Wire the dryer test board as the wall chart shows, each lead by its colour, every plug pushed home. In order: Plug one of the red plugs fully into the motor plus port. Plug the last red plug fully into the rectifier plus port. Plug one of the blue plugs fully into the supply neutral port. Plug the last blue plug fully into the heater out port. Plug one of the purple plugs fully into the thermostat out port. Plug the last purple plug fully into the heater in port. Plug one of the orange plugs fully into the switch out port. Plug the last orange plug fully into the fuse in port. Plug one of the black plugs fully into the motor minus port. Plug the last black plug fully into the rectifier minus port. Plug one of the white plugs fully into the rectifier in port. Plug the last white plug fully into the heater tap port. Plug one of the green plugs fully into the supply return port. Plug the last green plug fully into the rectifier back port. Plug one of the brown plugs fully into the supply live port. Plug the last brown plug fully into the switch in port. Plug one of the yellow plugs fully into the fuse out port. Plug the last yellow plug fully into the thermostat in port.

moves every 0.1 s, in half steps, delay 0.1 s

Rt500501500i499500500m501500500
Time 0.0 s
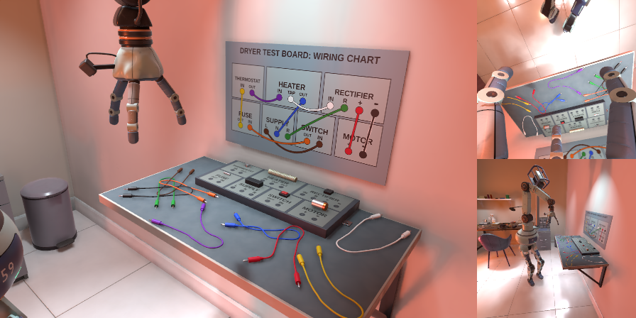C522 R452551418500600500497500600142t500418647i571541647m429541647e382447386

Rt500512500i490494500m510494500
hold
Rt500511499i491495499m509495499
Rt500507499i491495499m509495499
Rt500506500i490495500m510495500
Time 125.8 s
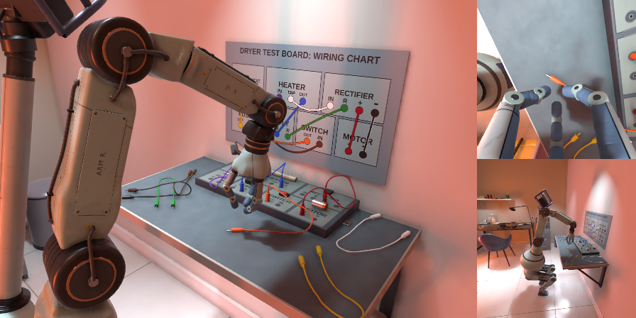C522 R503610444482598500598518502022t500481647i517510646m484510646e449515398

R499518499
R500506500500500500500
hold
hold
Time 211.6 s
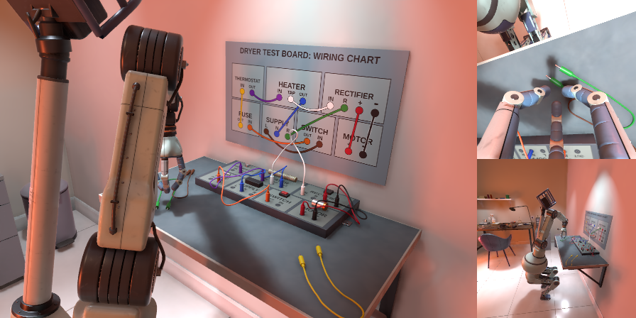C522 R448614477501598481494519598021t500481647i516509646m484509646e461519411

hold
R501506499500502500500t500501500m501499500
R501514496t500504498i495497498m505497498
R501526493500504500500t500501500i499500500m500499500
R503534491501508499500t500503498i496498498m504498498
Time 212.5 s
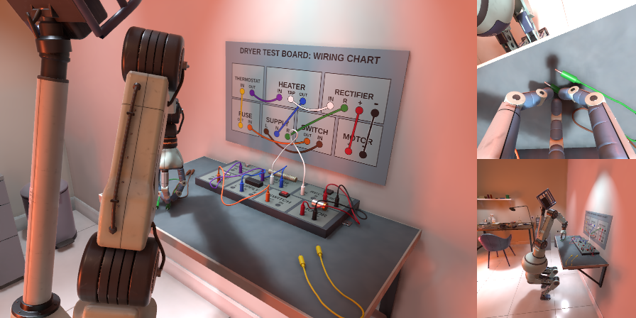C522 R449622475501598481499519598010t500486645i511506644m490506644e461520412

R500510500
R500510500t500497502
R501510499497500500500
R500512497t500496502i501500500
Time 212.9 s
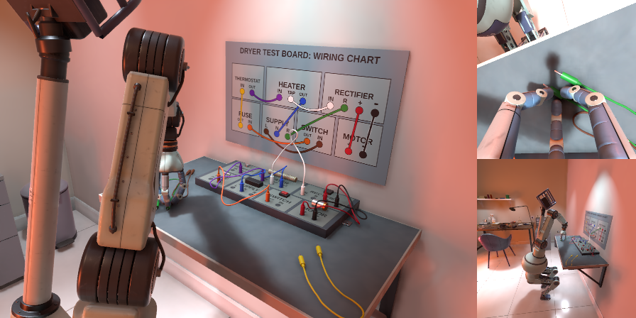C522 R449624475500598481499519598015t500486645i514508647m486508647e461520413

R498512496496500499500
R498508496494500500500t500496502
R500508497494500500500
R500506497494500500500t500494503
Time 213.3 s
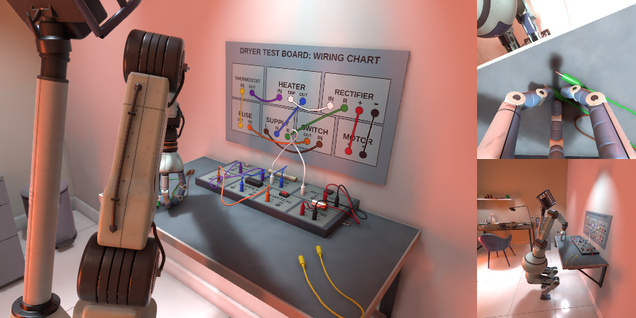C522 R449625474501597477499523597016t500485645i514508647m485508647e461521415

hold
R499506499497500500500t500497502i495498500m505497500
R499506499494500500500t500499501
R499506499492500500500i495497500
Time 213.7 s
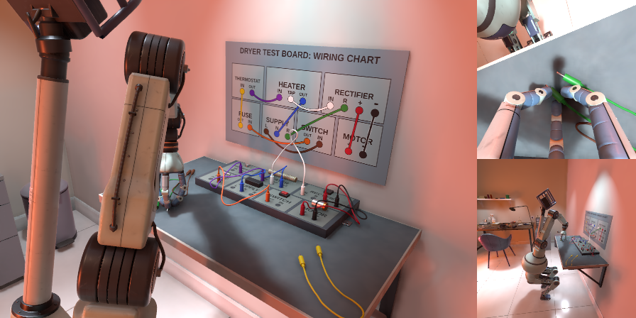C522 R449625474500597474499526597017t500484646i514508647m486508647e461521416

R500508497489500500500t500500501i499499499m502499499
R501508496487500499500t500503499i495497497m505497497
R500508494490500499500t500506497i492495495m509496495
Ri491495496
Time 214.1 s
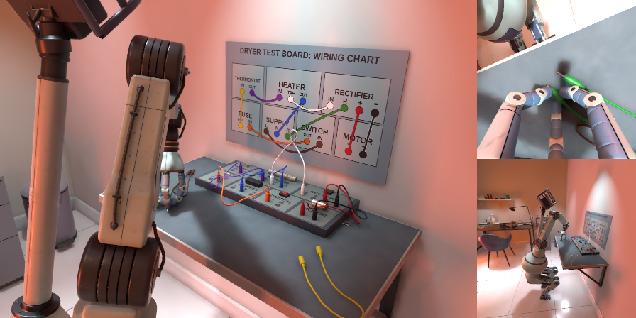C522 R449625474500594467499533594013t500484646i512507647m489506647e460523420

Rt500505498i491495496m509495496
R500506497t500505498i490494495m509495495
Rt500506497i489493494m511494494
R500502497
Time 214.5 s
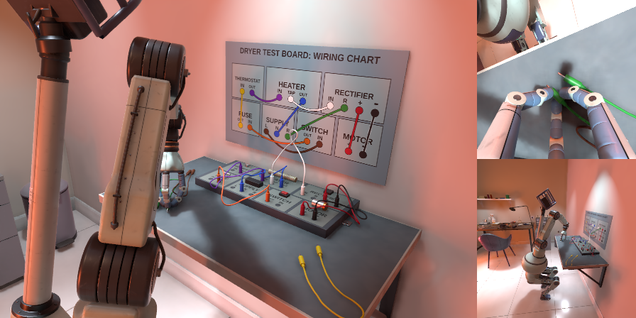C522 R449626474501594465499535594011t500486645i512507646m489506646e460524421

R500494497
R501474499
R506452500501500501500
R520424499507498501500
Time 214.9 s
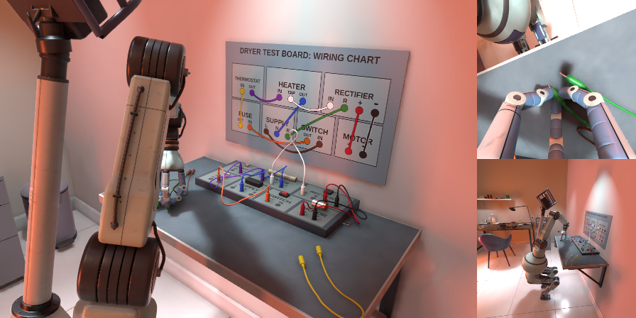C522 R449623474501594465499535594010t500486645i512506646m489505646e460523420

R538404495511494503500
R556408476520492505500
R569424453526490505500
R574446430527490506500i488495494m511496494
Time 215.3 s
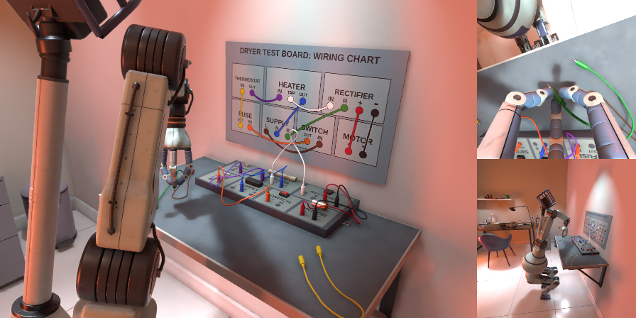C522 R457605472499597474495525597010t500486645i512506646m489505646e463517405

R573464414527490506500
R570478409527490506500
R564486409526490505500t500505498
R559492418523492505500
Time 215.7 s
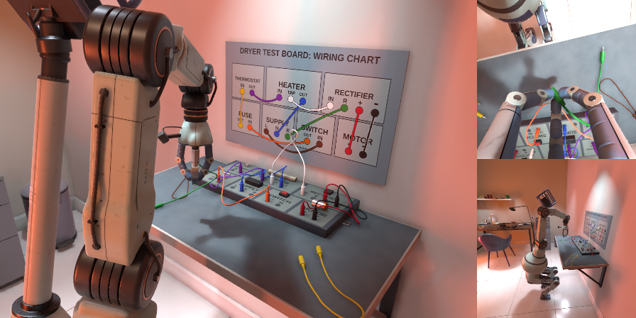C522 R473596455495600496486503599009t500487645i512506646m489505646e460512375

R552494425521492504500
R548496435517492502500
R544496445514494502500m512496494
R545498455513494504500i488496494
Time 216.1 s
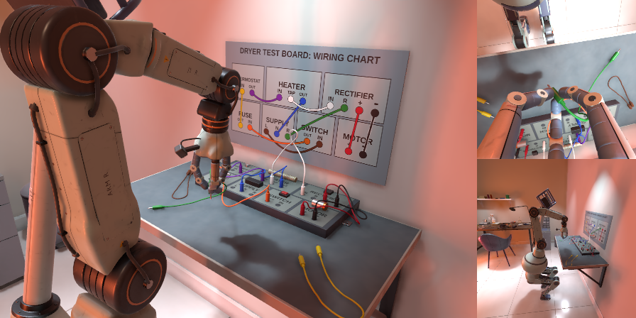C522 R483595440492599511481488597009t500487645i512506646m489505646e442512362

R547500470514494502500
R541502509516494504500
R534504549517492502500
R526504580521492504500m512497494
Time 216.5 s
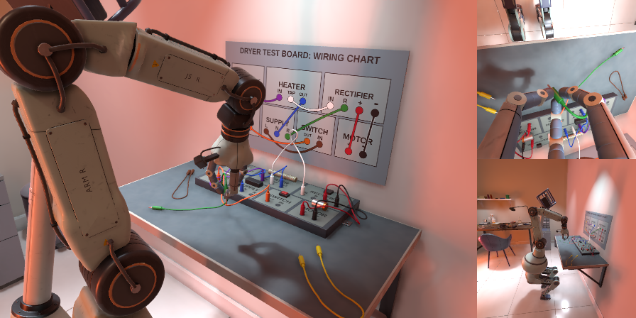C522 R494594434488596524477474594009t500487645i511506646m490505646e434512370

R518504600526490505500
R516506611527490506500
R517508618530490506500
R526508618533490506500
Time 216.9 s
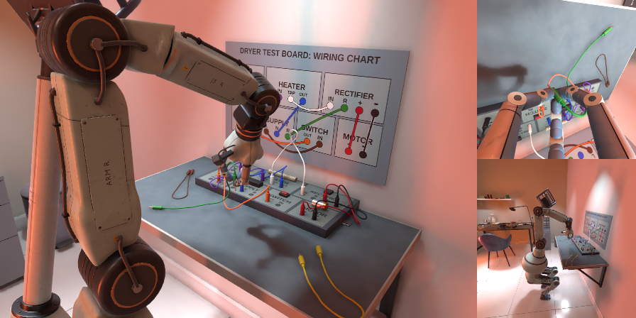C522 R498595452483591536472460587009t500487645i511506646m490505646e447511378

R534512612531490508500
R543536585527490506500
R548560557523492505500
R533564529516496504500
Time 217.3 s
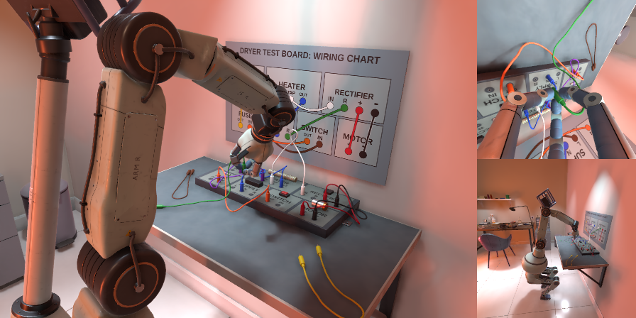C522 R506599478473580555468439573009t500487645i511506646m490505646e463514392

R513554510
R501536501504500498500
R500520500t500505498i489494494m511494494
hold
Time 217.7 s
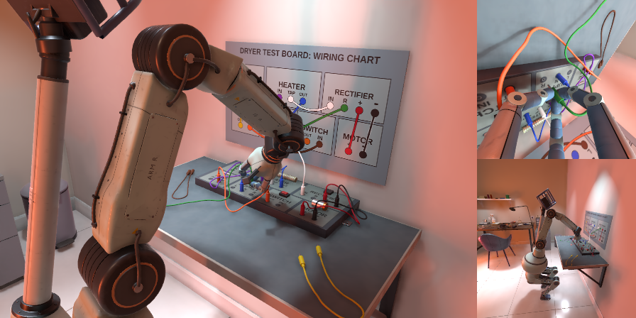C522 R510611482471575560467434567009t500487645i511506646m490505646e471517399

hold
hold
hold
R499504501497500500500
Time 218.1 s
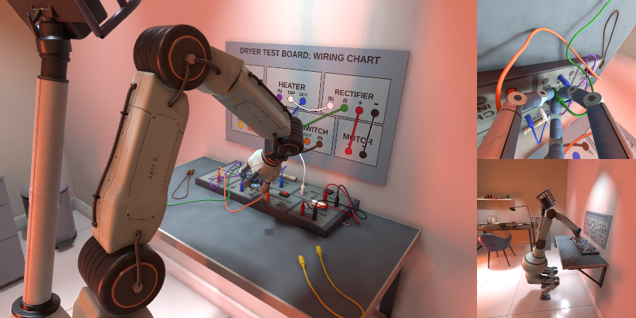C522 R510612482471575560467434567009t500487645i512505646m490504646e472517399

R499508501
R500510500497500500500
R500510500
R500510506
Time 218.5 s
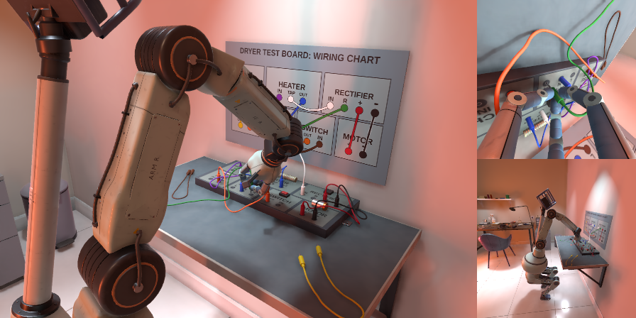C522 R510613482471576559467435568009t500487645i512505646m490504646e472517400

R500510508
R500508506
R500508500
R500510497
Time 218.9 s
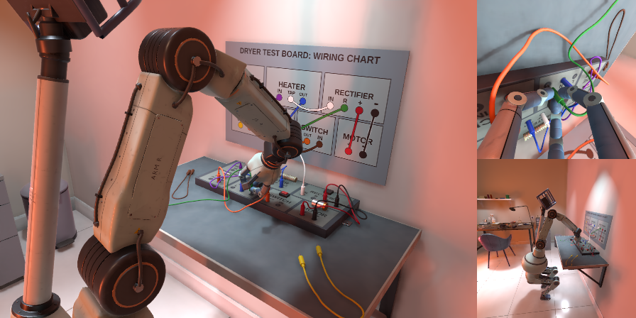C522 R510615483471576558467435569009t500487645i512505646m489505646e473518401

R500510500
R500510500
R500510500
hold
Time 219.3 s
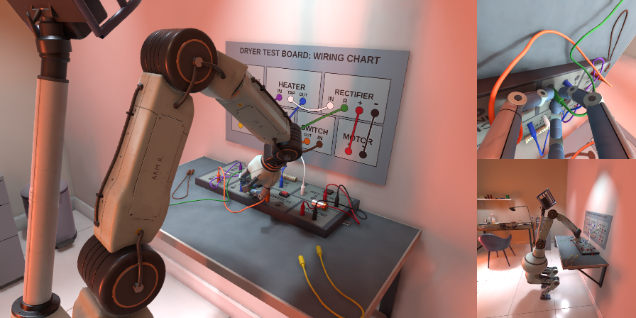C522 R510617483471576558467435569009t500487645i512506646m490505646e474518401

hold
hold
Rt500504498i490495495m509495495
Rt500499500i496498498m503499498
R497502500494500497500t500495501i502502500m497503500
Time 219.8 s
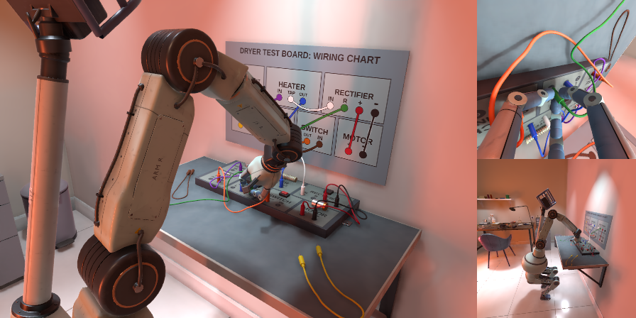C522 R510617483471576558467435569009t500488645i511506646m490505646e474518401

R499500501486500495500t500494502i505503501m495504501
R499498501477500489500t500494502m495504500
R499494504470500485500
R499488504464500483500m498501500
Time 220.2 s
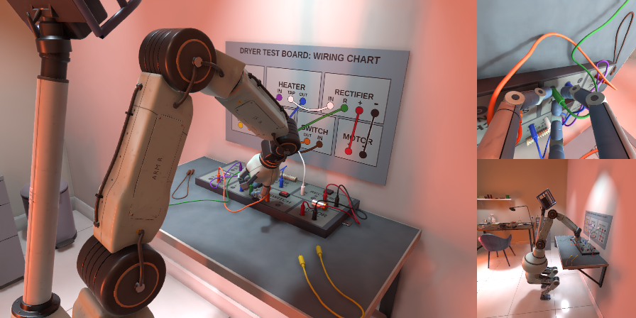C522 R510617483474581553466441573017t500483646i514508646m486508646e473518401

R499488504464500483500t500500501
R499488504464500483500t500501500
R499486504464500483500
R499486504464500483500
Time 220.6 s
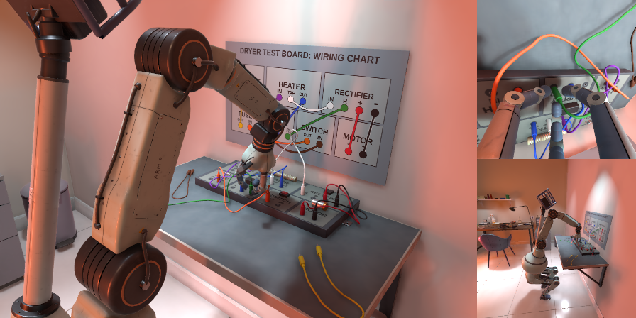C522 R510615483486595527459470586022t500481647i516509647m483510647e472518403

R499486504467500483500
R500488503474500487500
R500492500483500492500
R500498500
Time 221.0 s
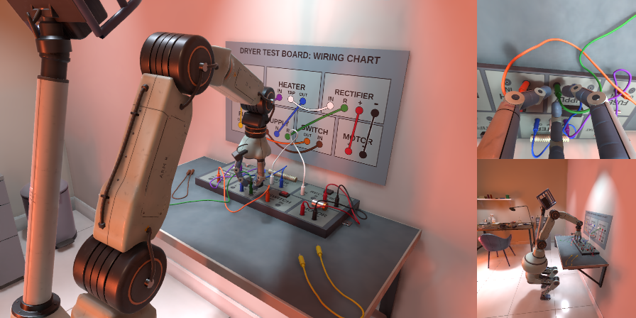C522 R510612483498600504457496590021t500482647i516509647m483510647e472521409

R500498500499500499500
hold
hold
R499500501t500505500i495497500m504498500
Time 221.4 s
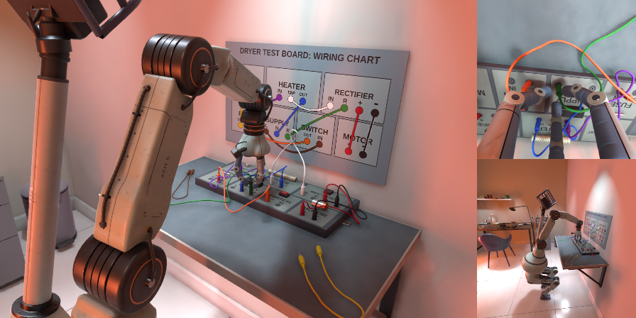C522 R510612483500600500457500590021t500482647i516509647m483510647e473521410

R497498503
Rt500505500i495497500m504497500
Rt500505500i495497500m504497500
Rm504497500
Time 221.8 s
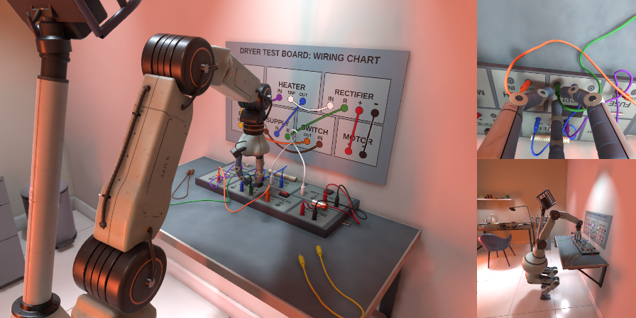C522 R510611483500600500457500590013t500486647i512507647m487508647e472521410

R500502500t500503498i495497497m504498498
R500506500t500510495i487493492m512493493
R500510500t500501500i499500500m502499500
R500514500t500498501i501501501
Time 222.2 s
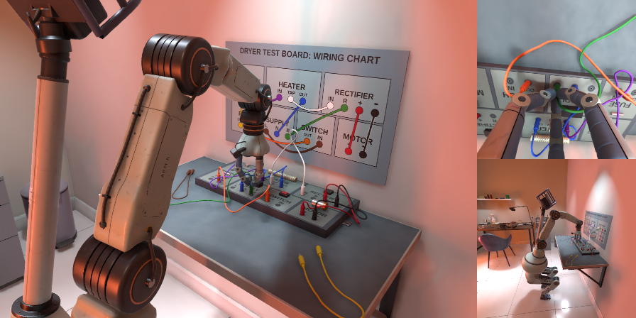C522 R510612483500600500457500590002t500492645i508504646m491504645e473521410

R500518500t500501499i495498498m504499498
R501520501t500508496i487494493m512494493
R500520500t500505498i492497496m507497496
R501520499
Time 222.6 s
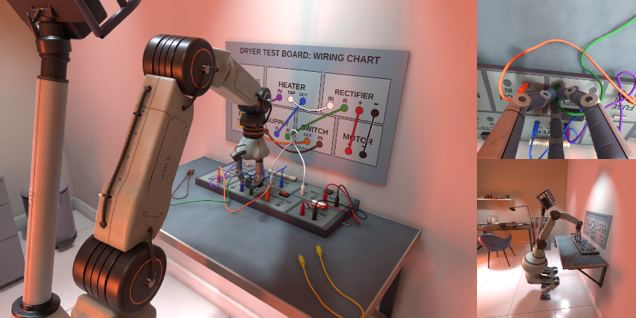C522 R510614483500600501457499590002t500492645i508503645m491504645e473521411

R503520500497500500500
R501522501
R501520501t500503499m506498498
R503508500t500500499i496500499m503500499
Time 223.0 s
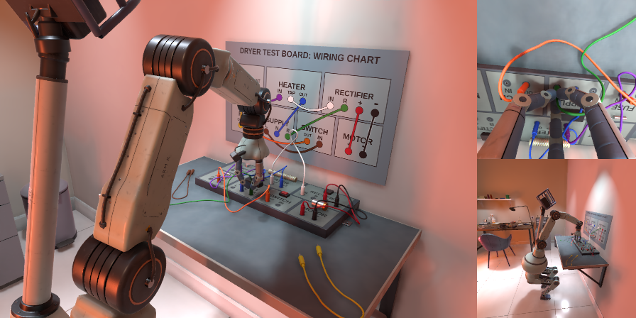C522 R510614483500600500457500590002t500492645i509503645m491504645e473522411

R503496500t500494501i503503501m497503501
R501494501t500490501i507506501m493505501
R500494500t500490501i507506501m493505501
R500494500t500494501
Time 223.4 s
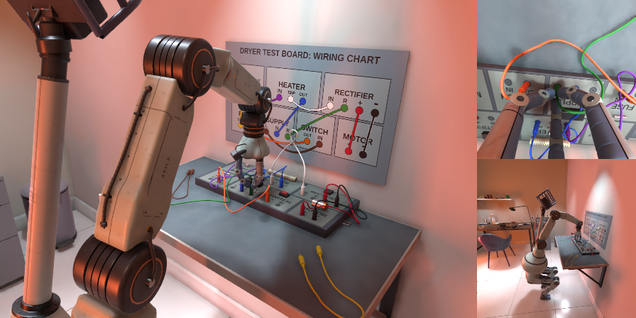C522 R510613483500600500457500590009t500487646i511506646m489506646e473522411

R500494500
hold
hold
hold
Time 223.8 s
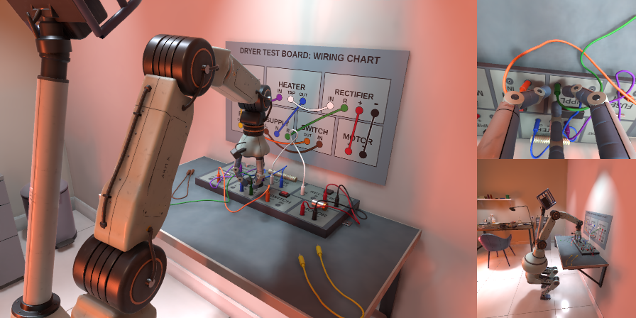C522 R510612483500600500457500590022t500481647i516510647m484509647e473521411

R500496500
R500488500
R500472500
R496454499500502500500
R483432492500506500500
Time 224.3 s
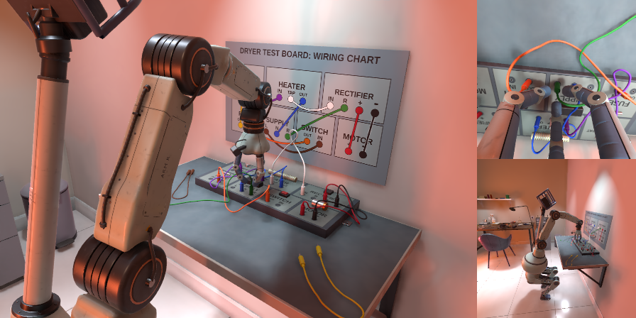C522 R510609483500600500457500590022t500481647i516510647m484509647e472521410

R464420485499516501500
R440442482496542502500
R422478481493568504500
R413500484492580506500
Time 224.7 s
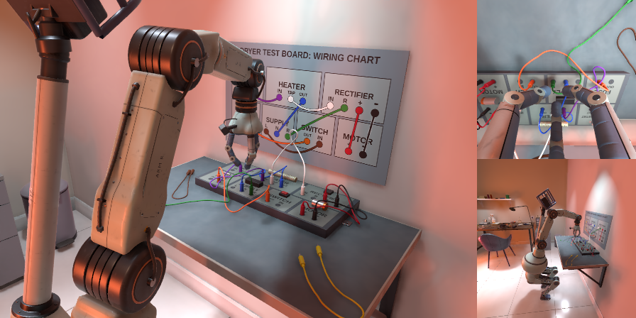C522 R504596481500600499467500594022t500481647i516510647m484509647e468517403

R412510485492582506500
R412516488492584506500
R412518491492584506500
R412520494492584506500
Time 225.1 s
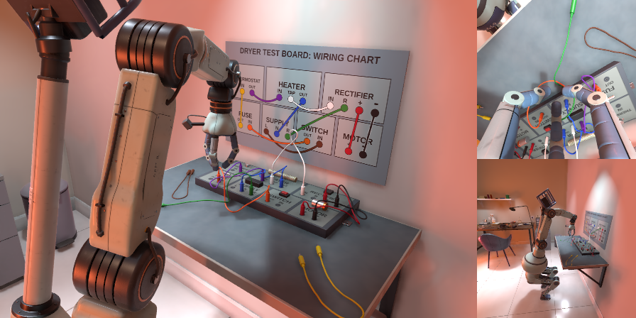C522 R485596478494600495525506597022t500481647i516510647m484509647e465515398

R414522495492584506500
R414528495492584506500
R416532495493584507500
R422536495495580506500
